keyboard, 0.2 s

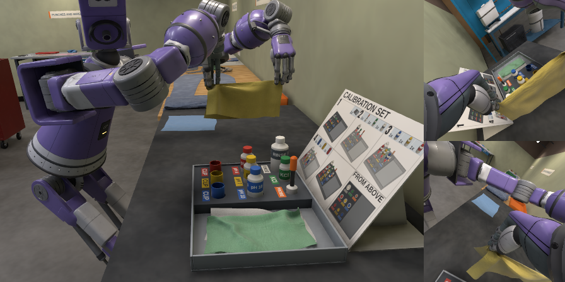R -16 185 992, 0 100 -1, -4 1 100, 0, tips 13 42 124, 21 48 125, 6 52 126, -13 47 122. L 202 184 1000, 0 100 0, -4 0 100, 0, tips 13 -41 124, 21 -49 125, 3 -48 126, -12 -47 121. Base. Camera 480, -1 36 93, 100 3 0

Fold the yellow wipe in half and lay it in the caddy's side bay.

B 11 -35 0.0
